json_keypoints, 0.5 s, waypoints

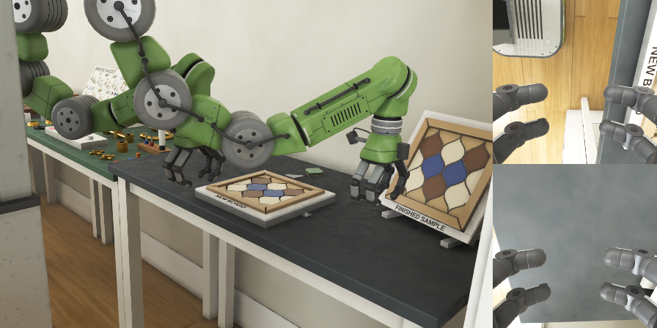R 500 -481 110, 0 0 -100, 100 -2 0, 47, tips 19 -32 130, 18 32 130, -18 31 130, -18 -31 131. L 296 -121 97, 1 0 -100, 100 2 1, 47, tips 18 32 131, 18 -31 130, -18 -32 131, -18 31 131. Base. Camera -346 -955 463, 67 69 -29, 72 -69 3
{"right": {"points": [499.6, -481.7, 230.0, 466.1, -480.6, 110.0, 533.4, -482.3, 110.1], "thumb": [18.7, -31.5, 130.4], "index": [18.4, 31.7, 130.1], "middle": [-18.4, 30.9, 130.3], "ring": [-18.4, -31.1, 130.5]}, "left": {"points": [295.5, -120.5, 217.4, 329.8, -120.3, 97.7, 262.8, -121.3, 97.2], "thumb": [18.2, 32.0, 130.9], "index": [18.4, -31.1, 130.2], "middle": [-18.4, -31.7, 130.6], "ring": [-18.4, 31.5, 130.9]}, "base": [0.0, 0.0, 0.000]}

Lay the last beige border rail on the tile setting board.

{"right": {"points": [499.4, -482.0, 229.3, 465.8, -481.4, 109.3, 533.4, -483.1, 109.4], "thumb": [18.6, -32.0, 130.4], "index": [18.4, 31.9, 130.0], "middle": [-18.4, 31.0, 130.2], "ring": [-18.4, -31.2, 130.4]}, "left": {"points": [253.2, -120.9, 228.8, 286.2, -120.2, 108.7, 219.4, -121.1, 108.9], "thumb": [18.2, 31.1, 130.9], "index": [18.4, -31.3, 130.3], "middle": [-18.4, -31.8, 130.5], "ring": [-18.4, 31.2, 130.8]}, "base": [-0.1, 0.0, 0.000]}
